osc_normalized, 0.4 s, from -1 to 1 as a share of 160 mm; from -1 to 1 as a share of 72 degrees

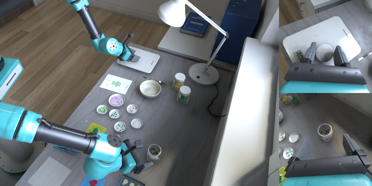R 884 -205 838, 65 50 -57, 61 -79 1, 94. L 757 408 786, 63 45 -63, 58 -82 0, 52. Camera 921 -550 1615, -9 63 -77, 99 15 1

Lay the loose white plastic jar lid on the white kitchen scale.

[0.001, 0.002, 0.000, 0.000, 0.000, 0.000, -1.00, -0.004, 0.001, -0.028, 0.000, 0.000, 0.000, 0.04]
